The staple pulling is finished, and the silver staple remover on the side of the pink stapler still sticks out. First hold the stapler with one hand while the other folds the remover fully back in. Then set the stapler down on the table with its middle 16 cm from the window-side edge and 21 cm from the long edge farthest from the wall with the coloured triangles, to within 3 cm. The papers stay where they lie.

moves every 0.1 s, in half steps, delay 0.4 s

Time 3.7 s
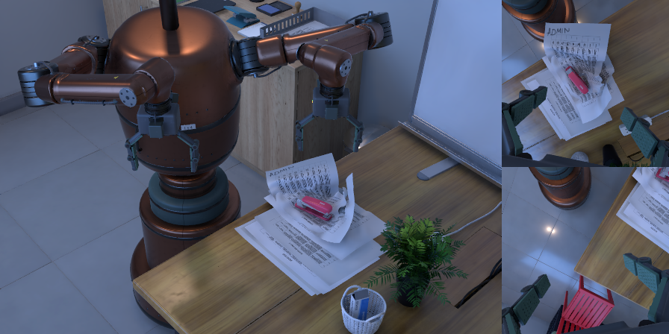C536 R438754593500600500600500494138e360709624 L546766629500600500600500493138e585715708

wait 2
L498502500500502500500
L494504498500508500500
L492508497502514502500
L488512497502518502500
R498498502 L486518495502524504500e501506488
L482522495502528504500e501508486
L479524494502534504500e501508484
L475526494502538504500e499502482
L473528492502544506500e498502480
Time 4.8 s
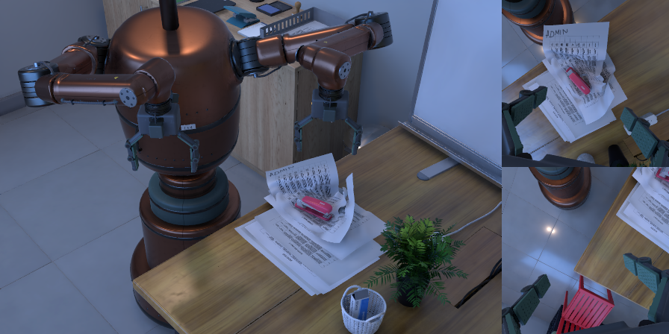C536 R438754592499600500600500494138e360710624 L545768628499600501599501486138e585715707

L473530492502546506500e498500480
L473532494502550506500e498502478
L473532494500552506500e498502480
L476532496501556508500e496498480
L478532496501556508500e494494480
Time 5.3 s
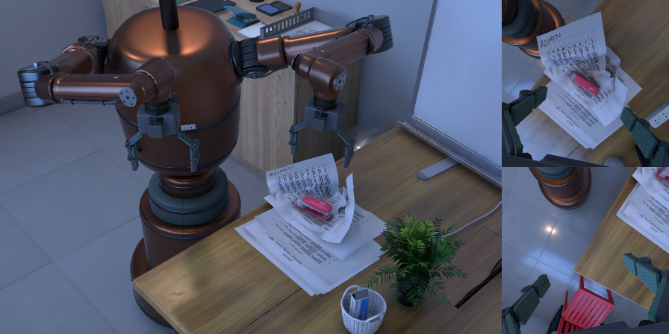C536 R438754593500600500600500494138e360709624 L540774627497600504591505459138e585716703

L480532498501558508500e494492480
L482530499501558508500e495492482
L484528499499558508500e495490484
L488528503498558506500e495490486
L492526503499556508500e493486491
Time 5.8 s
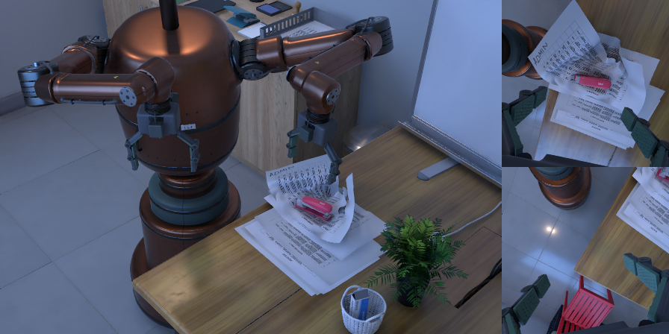C536 R438754593499600500600501494138e360709624 L534781625494599508565510425138e584714698

L496524502499556508500e495488492
L498522504499554508500e496488494
L500520504497552508500e496488498
L504518506499548508500e494484500
L507518507497546508500e492482501
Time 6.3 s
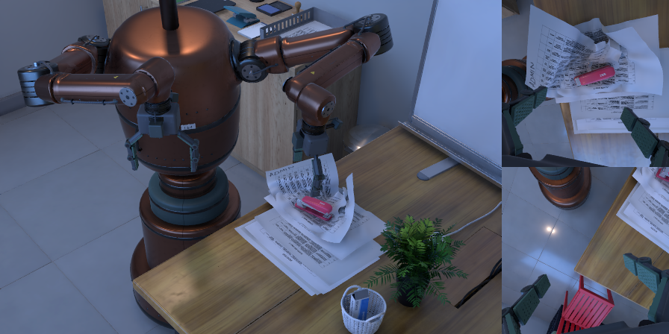C536 R438754593499600500600501494138e360709624 L531788625493599511522513403138e582711694

L507516507497542508500e490476505
R500500500 L509514507497540508500e497484508
L509512509497538508500e497488510
L509510507497536508500e499488512
L509510509497530506500e499490510
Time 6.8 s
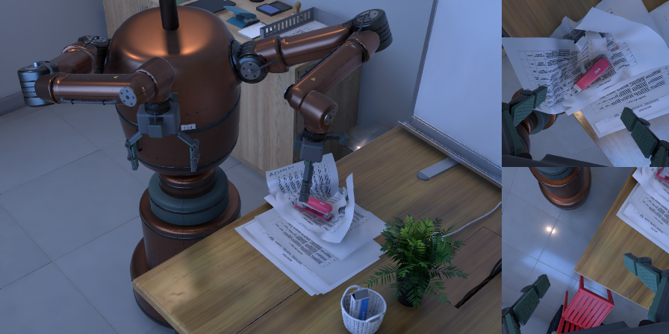C536 R438754593500600500600500494138e360709624 L532793627491599514481512403138e581708693

L507508509497526506500e499492510
L507508507497522506500e499494510
L504506506497520506500e499494510
L504504506496516504500
L504502506498512502500
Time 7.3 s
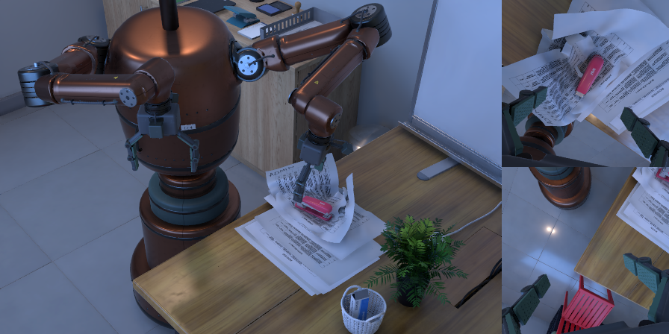C536 R438754593500600500600500494138e360709624 L534796628488598514452507413138e580705695

L502502504498508502500
hold
hold
hold
hold
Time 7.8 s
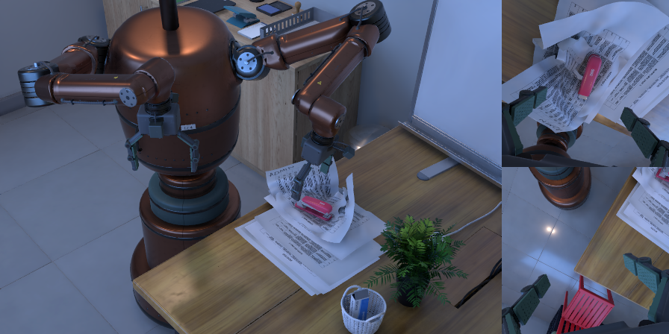C536 R438754593500600500600500494138e360710624 L535798630486598513439502421138e580703698

R517508513504508496460 L498510502500500500460
R536518527507516491460 L496520504500500500460
R558532543513526485460 L495532506502500498460
R570538550515532483460 L495538506500498498460
R579540556516534481460 L495538506500498500460
R581540560518534480460 L495534506500500500460
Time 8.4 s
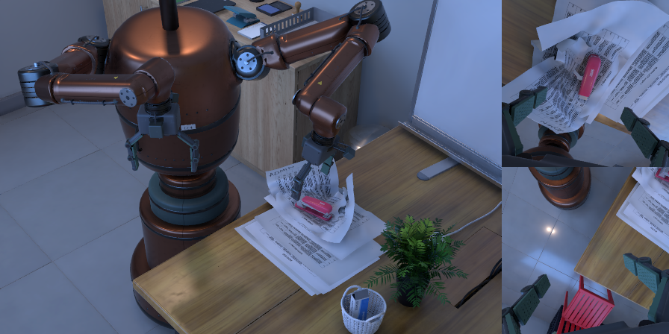C536 R439754593500600501600500492138e360710624 L535798630486598513437501422138e580703698

R581540560518536478460 L494528504500500500460
R579544558518536478460 L494524504500500500460
R579542558518536478460 L496522502500500500465
R581540560518534478500 L496522504
R581540558518536478500 L496522504
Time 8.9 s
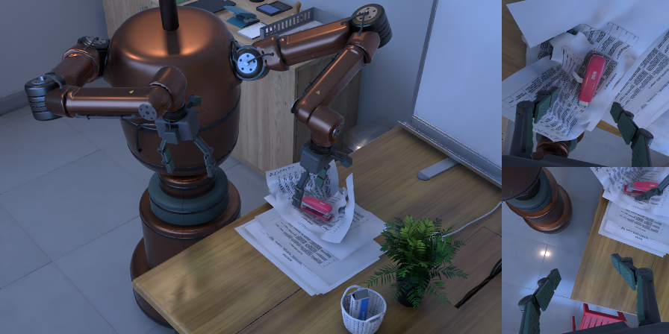C536 R455763605514598510594489468099e364719622 L534807631486598514438502422100e581706696

R581542558516536479500 L496522504
R579542556516536479500 L496518502
R579542558516534479500 L498514502500500498460
R581542558518536478500 L498510502500500498460
R581542558518536478500 L498506502500500500460
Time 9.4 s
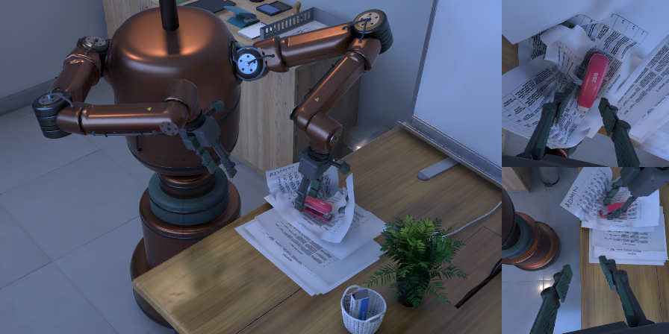C536 R474773618534592517578482440053e367731620 L533812632486598514438503422056e582710694

R579542556518536480500 L500502502500500500490
R579540556516534481500 L500500502500500500490
R579540556516536479500 L500500500500500500466
R579542558516536479500
R579542558516536479500
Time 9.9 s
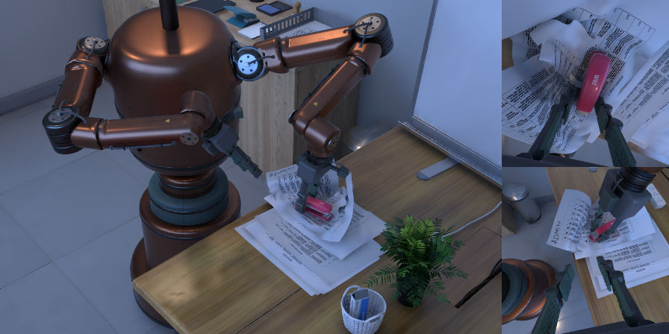C536 R493783631554583516554481418050e372742620 L533816632487598514438503422037e582712693

R579542556516536481500
R579542556516536481500
R577544554516534481500
R570546548514532481500
R562548541511528483500
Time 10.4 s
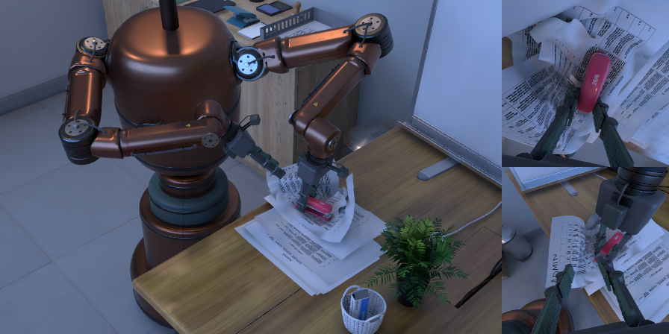C536 R512793645570571509525487404050e381752622 L533816632487598514438503422028e582712693

R540554527507520489500
R521558514
R506560503500504498500
R500552500
R498534500
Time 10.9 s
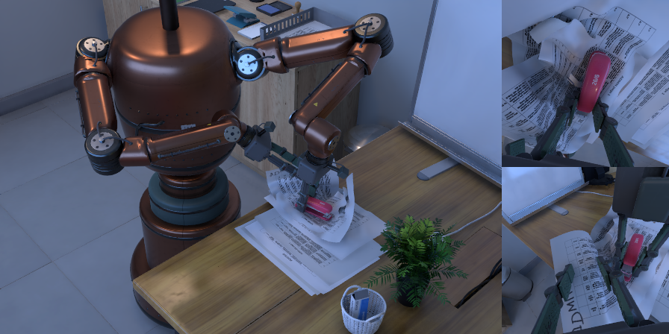C536 R529803657581559498498498400050e394766628 L533816632487598514438503422028e582712693

hold
R500504498
hold
hold
hold
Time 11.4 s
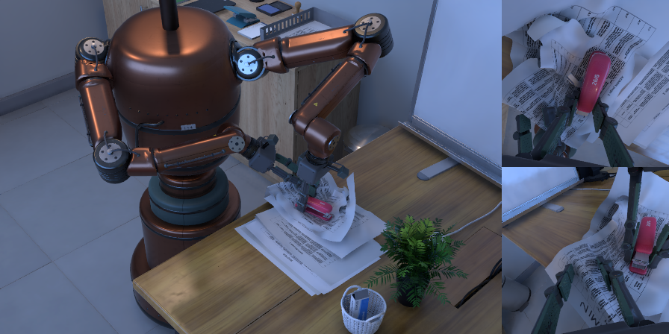C536 R532815659582557495494500400049e396777632 L533816632487598514438503422028e582712693

hold
L498498502
L498496502
hold
hold
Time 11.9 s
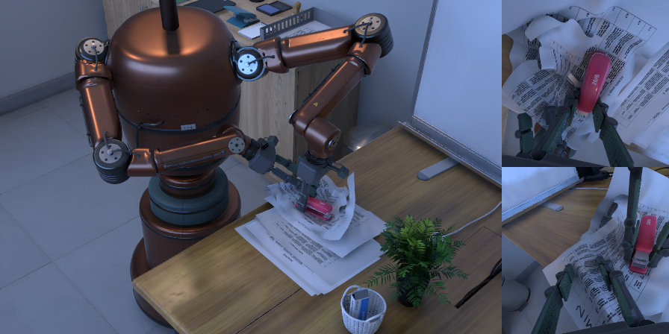C536 R532815658582557495494500400049e396777632 L533816632487598514438503422028e582712693

hold
hold
hold
R500504500
R500508500
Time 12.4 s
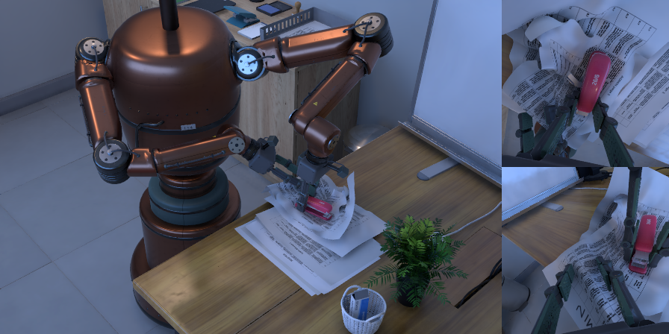C536 R532815658582557495494500400049e396777632 L533816632487598514438502422028e582712693

R500510500
R500510500
R500512502
R500514502
R500514500
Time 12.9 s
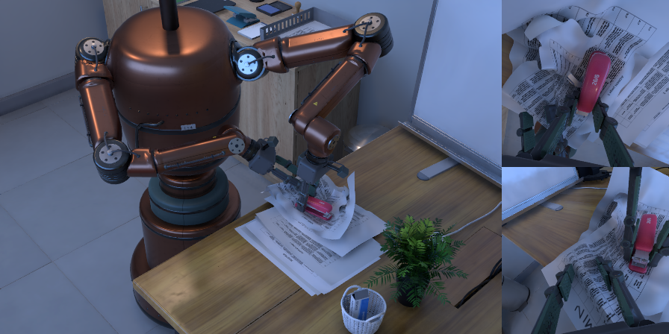C536 R532816658582557495494500400049e396777632 L533816632487598514438503422028e582712693

R500512500
R500510500 L494498498
R500498500500500500500 L500500500500500500500
R500498500
hold
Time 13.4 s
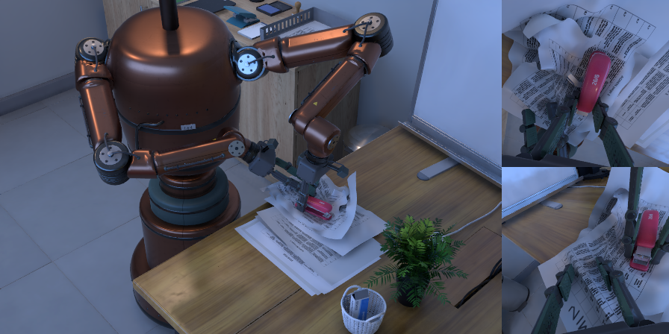C536 R532818659582557495494500400049e395778633 L533816632487598514438503422028e582712693

L500498502
hold
hold
R500500498502500502500 L486496497
L471490492
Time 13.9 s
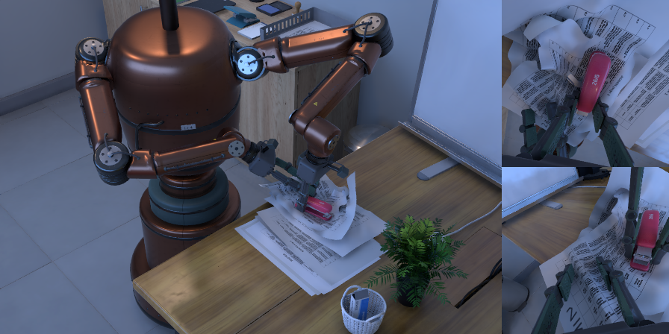C536 R532818659582557495494499400049e395779633 L533816632487598514437502422028e582712693

L463478491
L469464492
L480438496
L488418497
L494416497
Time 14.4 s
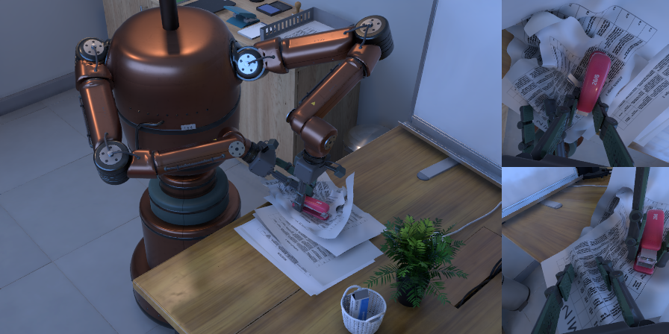C536 R532818658582557495494500400049e395778633 L530815632487598514438503422028e582713692

L498430498
L502456496
hold
hold
hold
